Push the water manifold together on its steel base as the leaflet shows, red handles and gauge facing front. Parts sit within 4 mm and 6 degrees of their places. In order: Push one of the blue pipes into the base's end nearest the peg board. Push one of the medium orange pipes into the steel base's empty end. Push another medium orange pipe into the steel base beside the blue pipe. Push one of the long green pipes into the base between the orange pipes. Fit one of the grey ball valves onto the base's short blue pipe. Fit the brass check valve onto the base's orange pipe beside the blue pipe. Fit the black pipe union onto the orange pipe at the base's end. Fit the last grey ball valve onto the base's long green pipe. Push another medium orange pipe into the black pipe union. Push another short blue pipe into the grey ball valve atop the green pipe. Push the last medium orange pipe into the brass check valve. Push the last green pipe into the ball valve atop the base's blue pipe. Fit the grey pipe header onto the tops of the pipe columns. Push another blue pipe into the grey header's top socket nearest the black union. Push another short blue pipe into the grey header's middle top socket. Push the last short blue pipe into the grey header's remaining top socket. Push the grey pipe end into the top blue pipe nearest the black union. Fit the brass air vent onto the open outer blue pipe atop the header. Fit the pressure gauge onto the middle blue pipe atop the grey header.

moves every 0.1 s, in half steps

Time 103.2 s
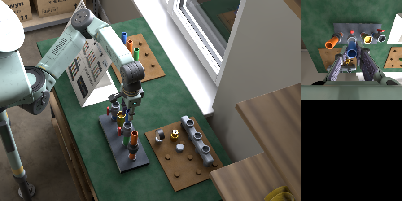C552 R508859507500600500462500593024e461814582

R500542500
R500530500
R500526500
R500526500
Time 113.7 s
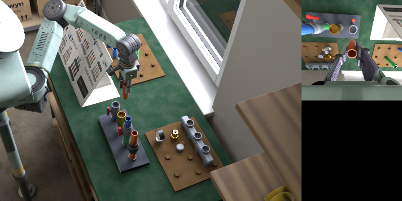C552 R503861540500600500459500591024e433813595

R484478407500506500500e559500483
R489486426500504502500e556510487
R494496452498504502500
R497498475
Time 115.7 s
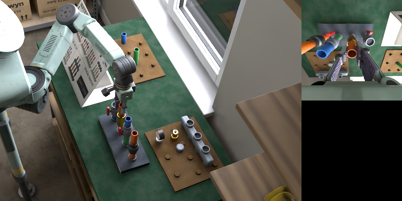C552 R501870523500600500463500593023e445818594

R500502502
hold
hold
R500498500
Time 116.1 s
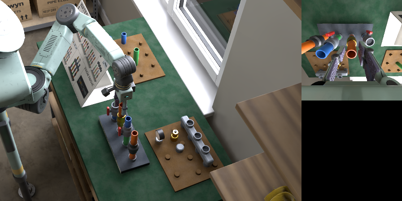C552 R501870523500600500463500593038e444818594

hold
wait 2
R500472500
R500448502
R501448513
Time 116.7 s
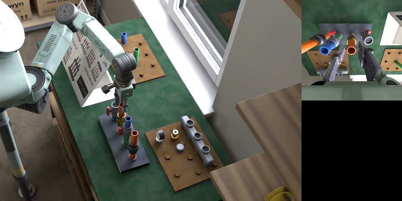C552 R501864524500600500463500593038e444816593

R507462528500498500508
R513476558500496500500
R516486583500496500500e461512519
R517496595500496502500e459516520
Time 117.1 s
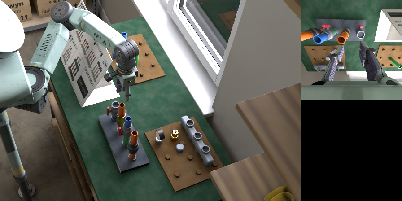C552 R503858535500600500461500592046e438816595

R519502604502494500500
R517510604502492500500
R518516602502492500500
R516524599502492500500
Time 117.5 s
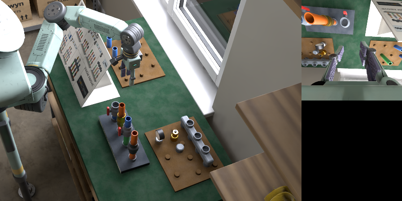C552 R507860557499600499456500590046e430821599

R514530599500492500500e468506508
R514532601500490500500e465490503
R512530600502490498500e475498503
R512530600502490498500
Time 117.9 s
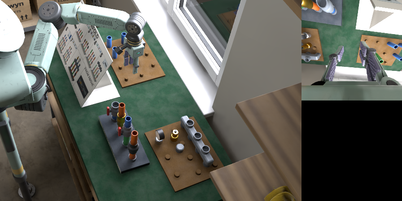C552 R510866579499600499450500587046e424822601

R512528600502488498500
R512528602502488498500
R512528599502490498500
R512528599502492498500
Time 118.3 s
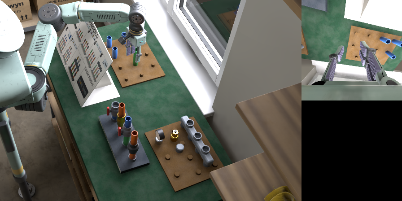C552 R512872601500600499443500582046e423827602

R512528599
R511528594502496498500
R511528586502496500500
R509522565502498500500
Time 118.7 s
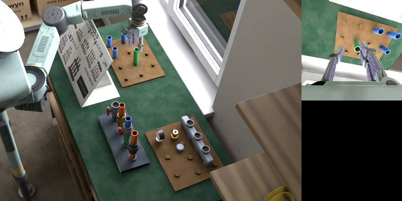C552 R514878622500600499440500580046e427831603

R506518542502498498500
R504510519
hold
hold
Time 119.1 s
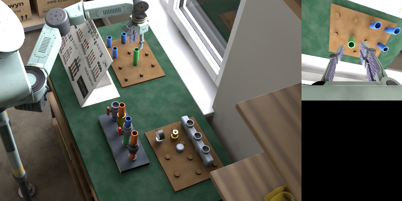C552 R515881627500600500440500580046e429833603

hold
R500520500
R500542500
R500552498
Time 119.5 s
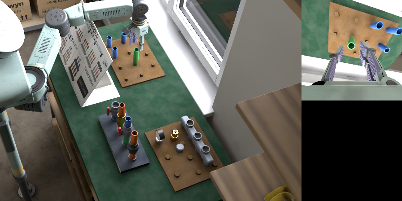C552 R515885627500600500439500580046e429835603

R502552498
R500542500
R500534500
R500520500
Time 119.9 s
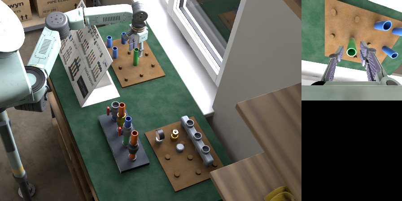C552 R515895627500600500439500580046e428840604

hold
hold
R500498500500500500460
R500498500500500500460
R500500500500500500460
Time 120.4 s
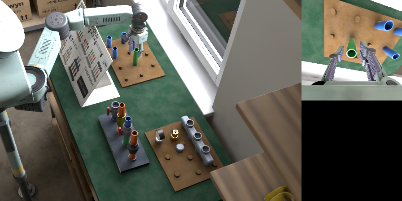C552 R515895627500600500439500580042e428840604

R500500500500500500460
R500500500500500500464
hold
hold
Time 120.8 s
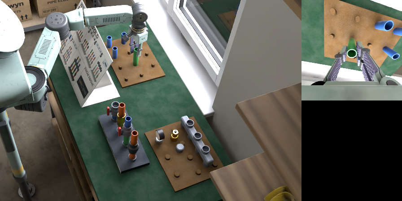C552 R515895627500600500439500580024e428840604

hold
hold
hold
R500474500
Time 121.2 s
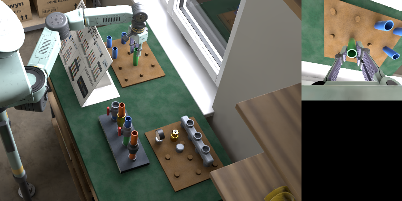C552 R515895627500600500439500580024e428840604

R499448496
R497444477
R496458452500502502500
R493462425500504502500
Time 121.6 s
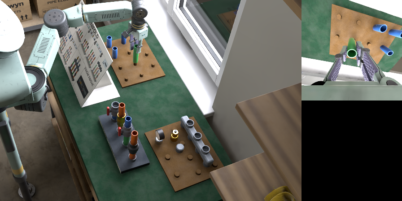C552 R515885622500600501440500580024e427834603

R489462404
R487462395498504500500
R487464393498508502500
R487466393497512504500
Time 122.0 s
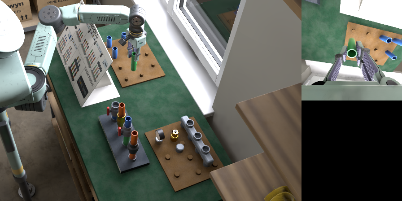C552 R512877601500600501443499582024e423829603

R488468391497516504500
R488468391498514502500
R485468393498512502500
R481468392498512502500
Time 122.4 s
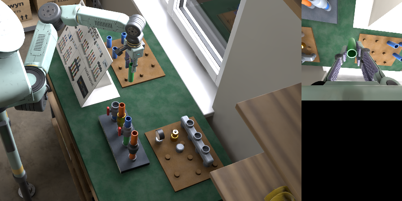C552 R509870577499600501452499588024e424824601

R477468393498514500500
R468466399498512500500
R459462402498508500500
R454462407498506500500e499464487
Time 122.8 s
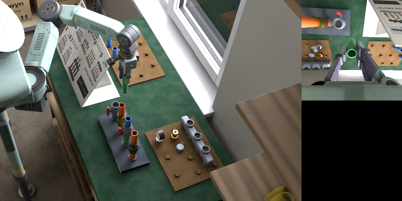C552 R502862556500600501459499591024e425819599

R457466413498506500500
R467476434
R477488454
R488496477498502502500
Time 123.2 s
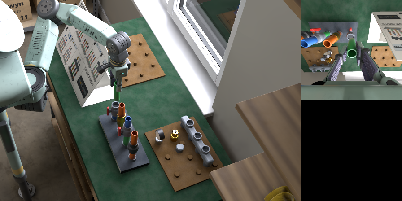C552 R494857541500600501461499592024e426813597

R497498493
hold
hold
R500520500
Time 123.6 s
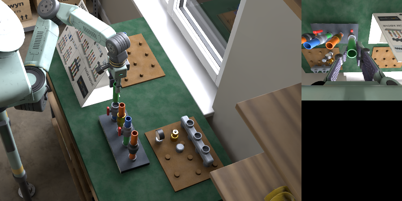C552 R494857540500600500462500593024e426813597

R500538500500500498500
R500540500
R500530500
R500526500
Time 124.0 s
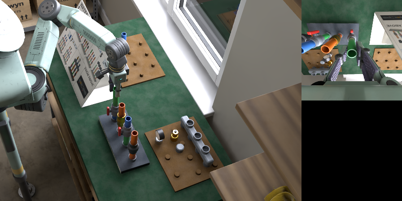C552 R494865540501600500462500593024e426817599

R500524500
R500524500
R500520500
R500512500
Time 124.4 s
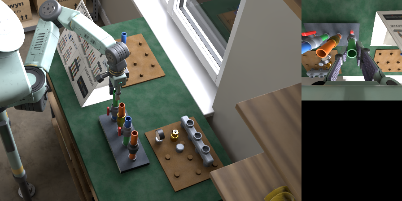C552 R494869540500600500462500593024e426819599

R500508500
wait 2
R500504500500500500514
R500502500
R500500500
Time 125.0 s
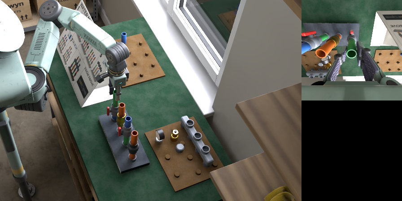C552 R494870540500600501462500593030e426819599

hold
hold
hold
hold
hold
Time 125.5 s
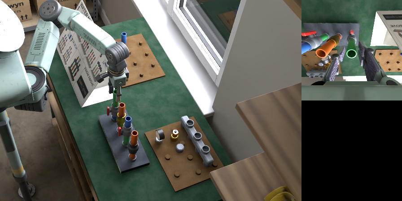C552 R494869540501600500462500593038e426819599

R500472500e497482493
R502446498e498472489
R515448497e513474486
R536464495500500500517
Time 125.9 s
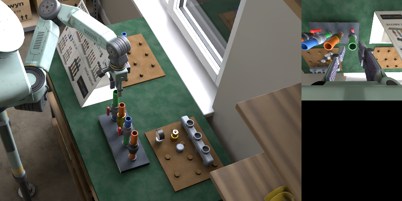C552 R496860540501600500462500593038e427814597

R565482491500500502500
R588496488
R604504483
R604510481500498500500
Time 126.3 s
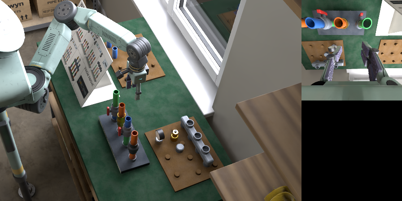C552 R516859537499600500462500593055e443812592

R605520477500498498500
R601530474
R598542469
R591548466501498496500
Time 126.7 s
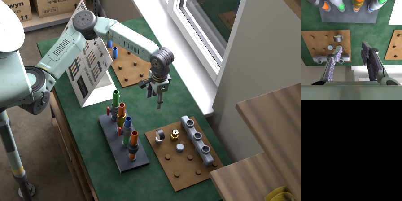C552 R537866531499600500461500592055e462816583

R591548466
R595546466
R594546468500498498500
R594546468
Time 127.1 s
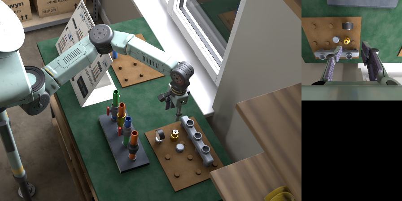C552 R557876523499600500460500592055e478822571

R595546466500498498500
R595546466
R590546468
R583544472
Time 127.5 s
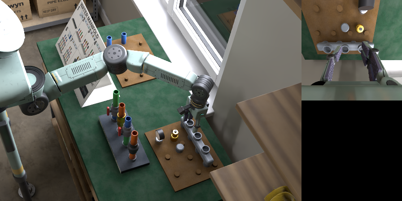C552 R577886516498600500459500591055e493830552

R561536480
R544530487
R522516494501498496500
hold
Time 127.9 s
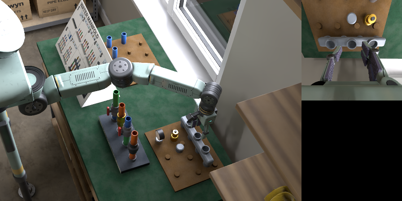C552 R584890514499600500459500591055e498835540

hold
R502500500
hold
hold
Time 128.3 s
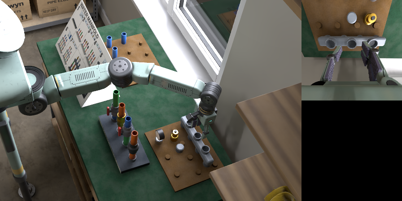C552 R585890514500600500459500591055e498835540

R500526500
R498550500
R498558500
R498546498
